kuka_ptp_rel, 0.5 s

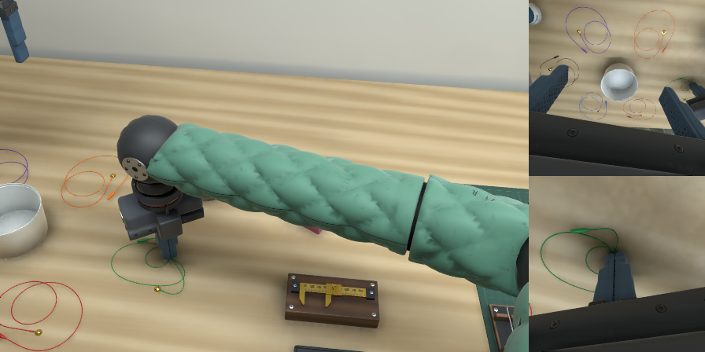R joints 61 21 -89 103 61 -86 42, 632 90 14, 0 0 -100, 64 -77 0, 0. L joints 44 51 -32 111 68 -115 41, 719 379 275, 0 0 -100, 0 -100 0, 110. Torso joints 837. Camera 162 -176 692, 69 17 -70, 26 -97 2

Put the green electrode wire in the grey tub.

R: PTP_REL {A1 4.30, A2 0.73, A3 2.90, A4 5.16, A5 5.00, A6 -4.93, A7 2.69}
L: PTP_REL {A1 0.17, A2 -0.02, A3 0.06, A4 0.03, A5 0.13, A6 -0.19, A7 0.06}
SET_torso({t1 -2.3})
